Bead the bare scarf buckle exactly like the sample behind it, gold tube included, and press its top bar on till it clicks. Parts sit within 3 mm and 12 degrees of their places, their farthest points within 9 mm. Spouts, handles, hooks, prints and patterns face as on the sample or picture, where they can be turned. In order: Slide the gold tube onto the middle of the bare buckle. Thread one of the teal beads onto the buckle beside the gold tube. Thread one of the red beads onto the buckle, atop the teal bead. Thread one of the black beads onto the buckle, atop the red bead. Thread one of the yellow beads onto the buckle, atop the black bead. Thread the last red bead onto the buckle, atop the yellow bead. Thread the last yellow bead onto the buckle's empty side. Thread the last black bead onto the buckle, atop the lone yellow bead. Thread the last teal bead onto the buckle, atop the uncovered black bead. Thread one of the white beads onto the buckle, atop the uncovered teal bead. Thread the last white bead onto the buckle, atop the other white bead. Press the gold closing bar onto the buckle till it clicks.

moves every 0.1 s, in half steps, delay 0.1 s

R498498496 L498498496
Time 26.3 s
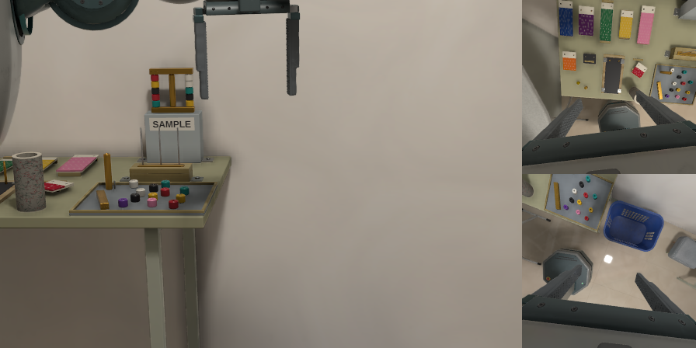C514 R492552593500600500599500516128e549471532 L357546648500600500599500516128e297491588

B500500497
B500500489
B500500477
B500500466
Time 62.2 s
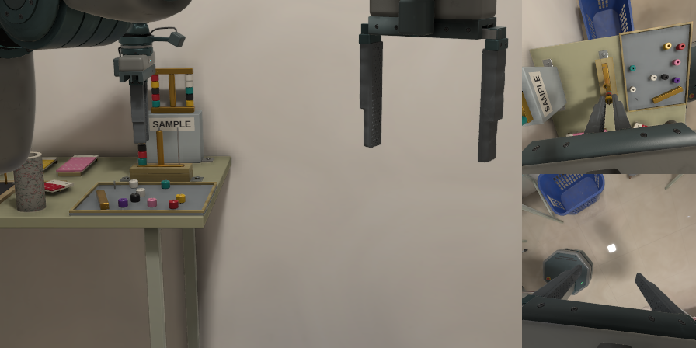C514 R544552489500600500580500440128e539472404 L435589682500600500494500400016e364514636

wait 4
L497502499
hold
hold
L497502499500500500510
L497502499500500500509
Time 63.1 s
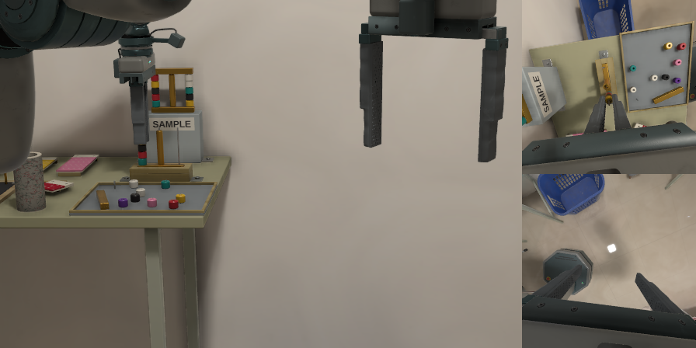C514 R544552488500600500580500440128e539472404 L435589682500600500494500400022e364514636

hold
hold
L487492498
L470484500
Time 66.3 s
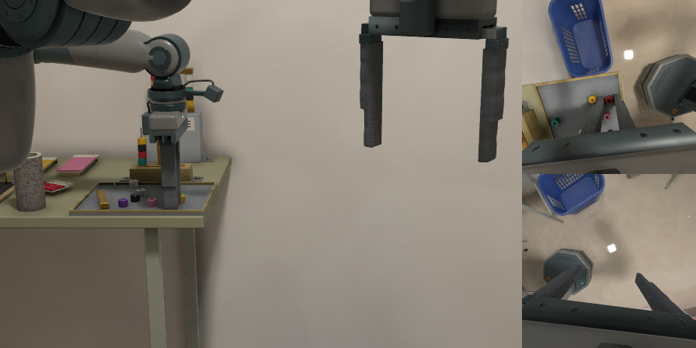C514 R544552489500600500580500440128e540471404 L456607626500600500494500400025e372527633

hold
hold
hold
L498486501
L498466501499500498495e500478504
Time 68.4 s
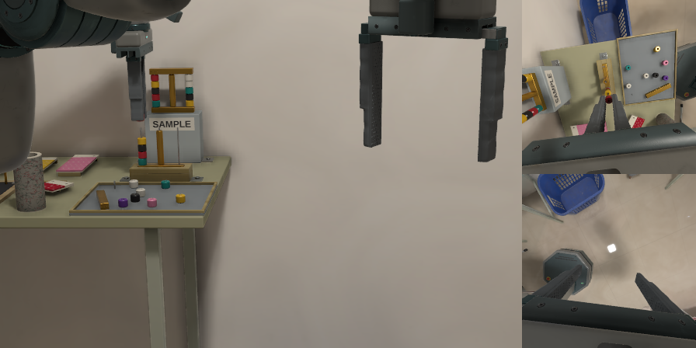C514 R544552489500600500580500440128e539472404 L435577682500600499494499400015e362509636

hold
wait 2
L499498498
L501498497
hold
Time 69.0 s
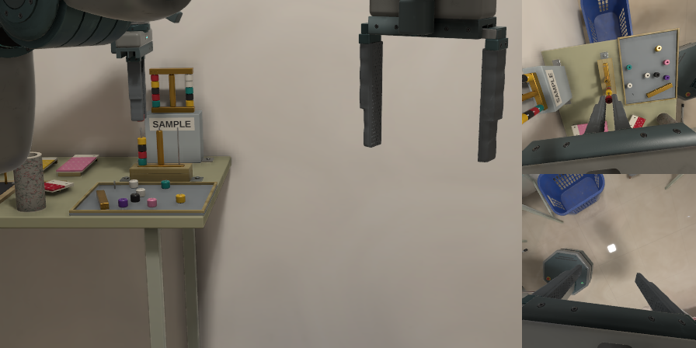C514 R544552489500600500580500440128e539472404 L435577682500600500494500400015e362509636

hold
hold
L497508499
L497518499
L497530499
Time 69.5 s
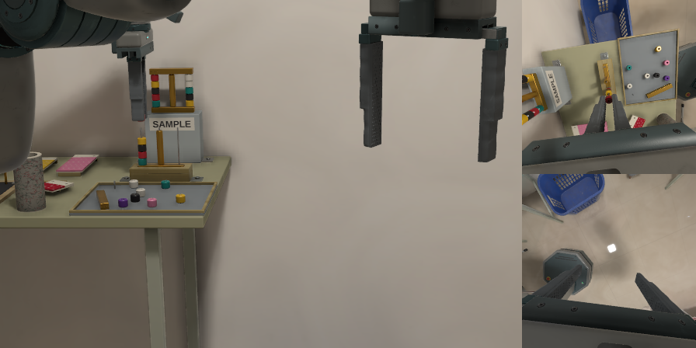C514 R544552489500600500580500440128e539472404 L435577682500600500494500400015e362509636

L497534499
L497534499e505514497
L497530499e505512497
L497518499e506506499
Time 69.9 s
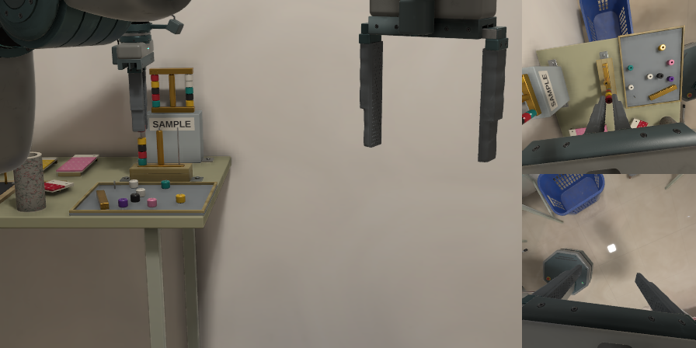C514 R544552489500600500580500440128e539471404 L435583682500600500494500400015e363512636

hold
hold
hold
hold
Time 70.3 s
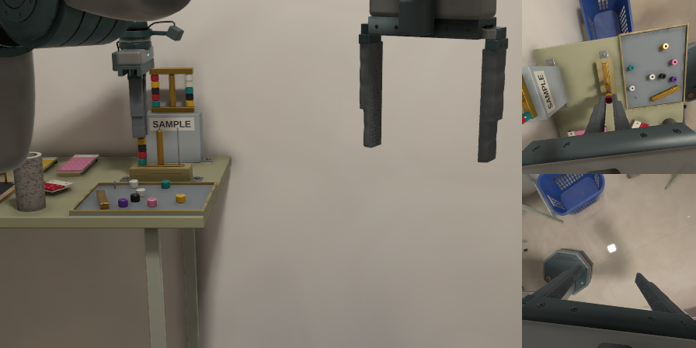C514 R544552488500600500580500440128e540472404 L435585682500600500494500400015e363513636

L497500499500500500510
hold
hold
hold
L487492498
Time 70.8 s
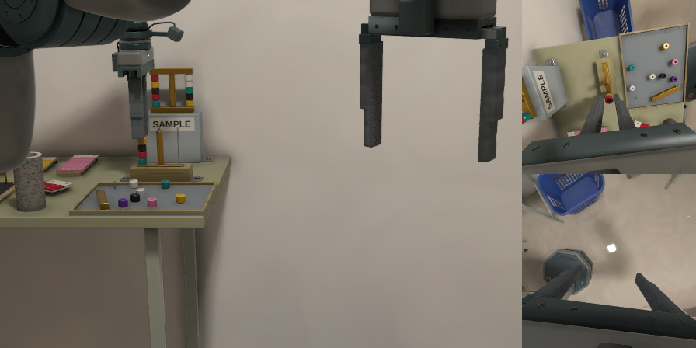C514 R544552489500600500580500440128e539471404 L435586682500600500494500400025e363513636

L468484499
L455480492
L453480476
L466486455
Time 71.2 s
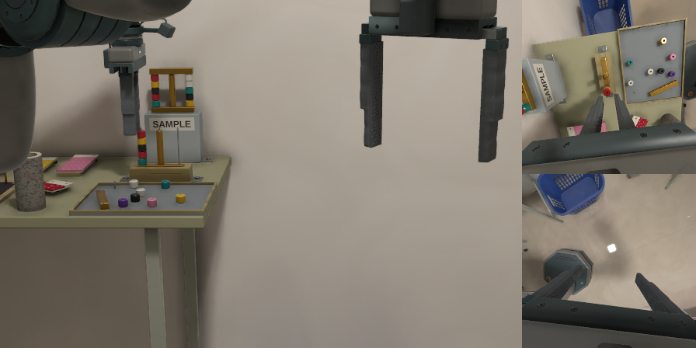C514 R544552489500600500580500440128e539472404 L430584681500600500494500400025e358512636

L485494438
L513508423
L545524410e518514499
L566534403e538516500
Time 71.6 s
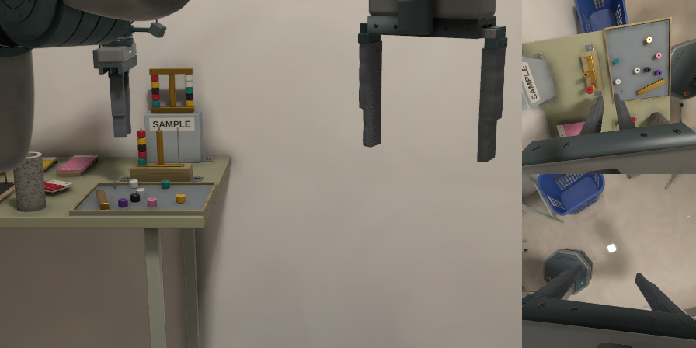C514 R544552489500600500580500440128e539471404 L429583670500600500494500400025e350512636

L578540401e561520499
L583540401
L584540403
L582542404
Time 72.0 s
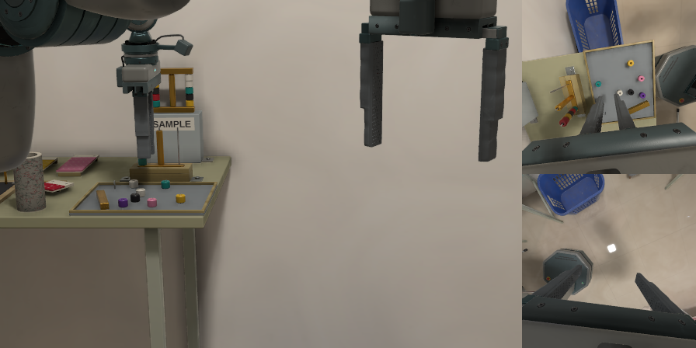C514 R544552489500600500580500440128e540471404 L443591652500600500494500400025e358515636

L579542407
L564544425
L541546450e546528489
L518548474e527524492
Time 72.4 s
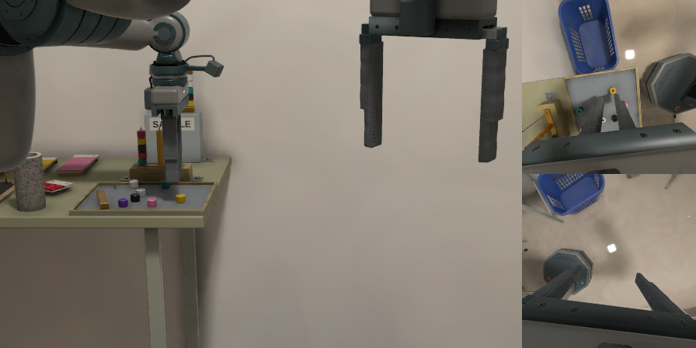C514 R544552488500600500580500440128e540471404 L457599637500600500494500400025e371521634

L504544491
L499532498
hold
hold
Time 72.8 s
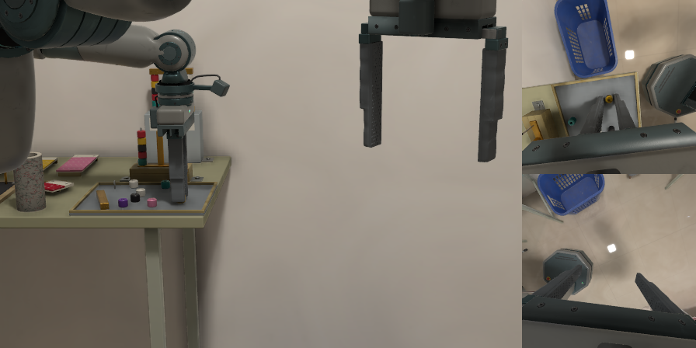C514 R544552489500600500580500440128e539471404 L458606635500600500494500400025e374525633

L497500499
hold
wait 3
L497496499
hold
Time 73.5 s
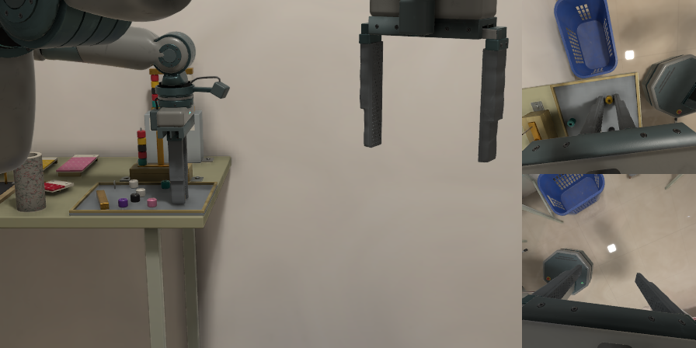C514 R544552489500600500580500440128e539471404 L458607635500600500494500400025e374525633

hold
hold
L496498502500500500486
hold
hold
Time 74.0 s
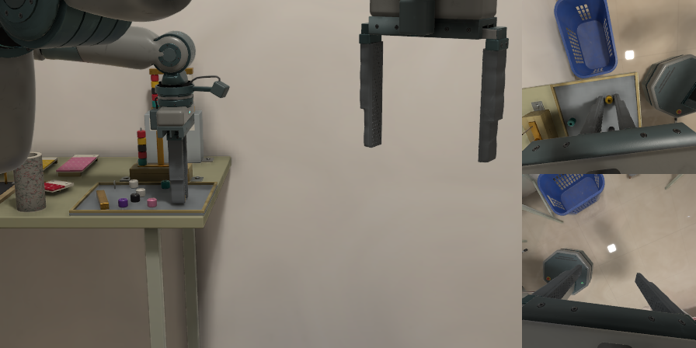C514 R544552489500600500580500440128e540471404 L458606635500600500494500400023e374525633

hold
L497496499
L497476499500500500494
L497452504
L495424525
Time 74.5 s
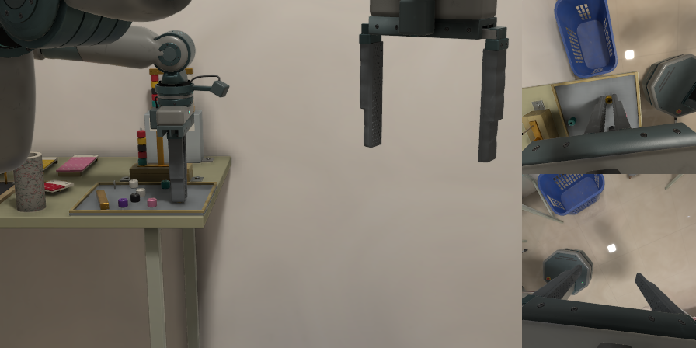C514 R544552489500600500580500440128e540471404 L458605636500600500494500400015e374525633

L493408549
L489410581
L487422602e505454504
L485432615e513458502
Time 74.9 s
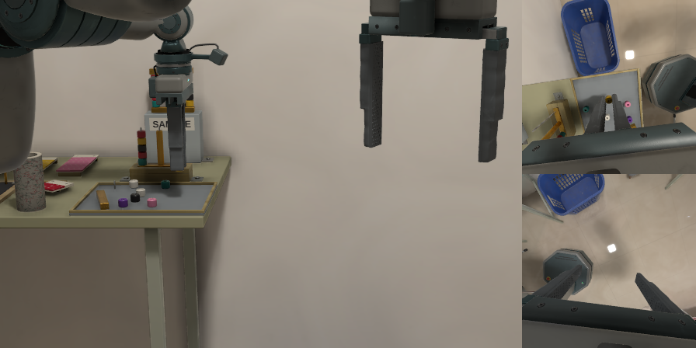C514 R544552488500600500580500440128e540471404 L457591643500600500493500400015e373517634

L485436619e518460499
L486444621e532468496
L486456621e541474492
L487474602
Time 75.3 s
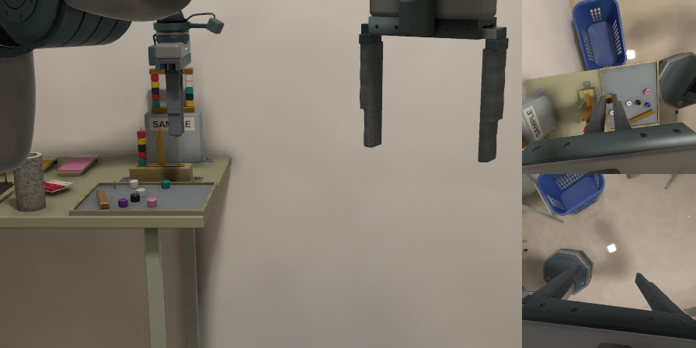C514 R544552489500600500580500440128e539472404 L455580664500600499493499400015e375510635

L488490579
L492498545
L495498521
hold
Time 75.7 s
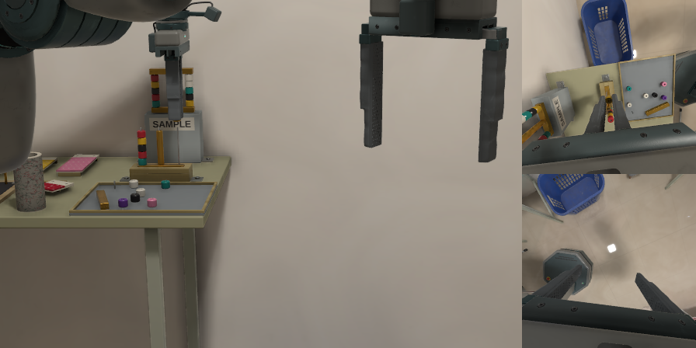C514 R544552489500600500580500440128e539472404 L453577680500600499494499400015e382508633

hold
L497500499
L497502499
L497512499
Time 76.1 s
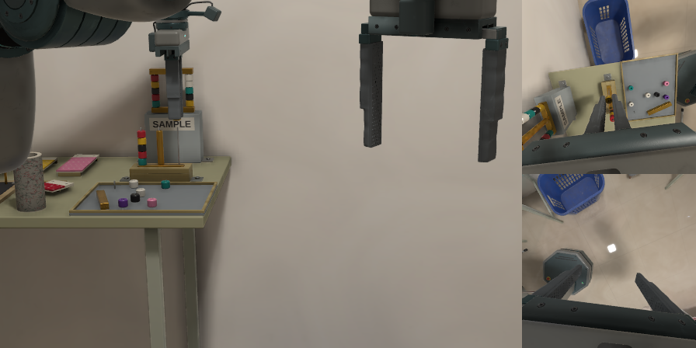C514 R544552488500600500580500440128e539472404 L453576681500600500494500400015e382508633

L499524498
L499540498
L499556498
L497578499
